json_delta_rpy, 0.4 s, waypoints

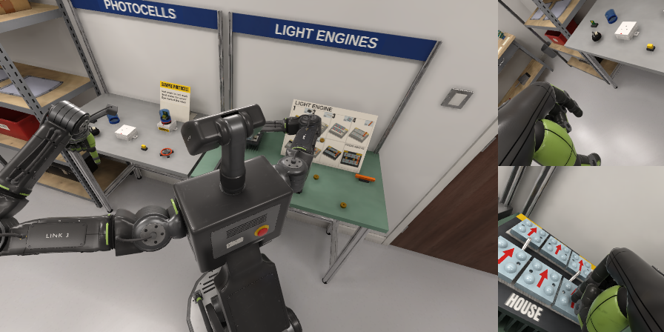R 568 -355 68, 22 -18 -96, 70 -65 29, 0, tips 21 44 80, 17 48 125, 6 44 75, -10 40 66, -23 38 60. L 376 334 334, 0 0 -100, -95 -32 0, 36, tips 15 -12 124, 15 -82 125, 6 -43 74, -10 -40 66, -22 -39 59. Base. Camera -351 178 870, 61 -37 -70, -47 -88 5

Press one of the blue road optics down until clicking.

{"right": {"position": {"x": 2.5, "y": 1.7, "z": 5.3}, "rotation": {"roll": 0.3, "pitch": 1.7, "yaw": 0.2}, "thumb": {"thumb_x": 0.8, "thumb_y": 0.2, "thumb_z": 0.0}, "index": {"index_x": -0.6, "index_y": 0.1, "index_z": 0.1}, "middle": {"middle_x": -0.2, "middle_y": -0.6, "middle_z": 0.3}, "ring": {"ring_x": 0.0, "ring_y": 0.0, "ring_z": -0.1}, "little": {"little_x": 0.0, "little_y": 0.0, "little_z": -0.1}}, "left": {"position": {"x": 4.4, "y": -1.6, "z": -0.8}, "rotation": {"roll": 0.1, "pitch": 0.2, "yaw": 0.0}, "grip": 0.38, "index": {"index_x": 0.0, "index_y": 0.2, "index_z": 0.0}, "middle": {"middle_x": 0.0, "middle_y": -0.5, "middle_z": 0.3}, "ring": {"ring_x": -0.1, "ring_y": 0.0, "ring_z": -0.1}, "little": {"little_x": 0.2, "little_y": 0.0, "little_z": 0.1}}, "base": {"forward": 0.0, "left": 0.1, "turn_left": 0.0}}
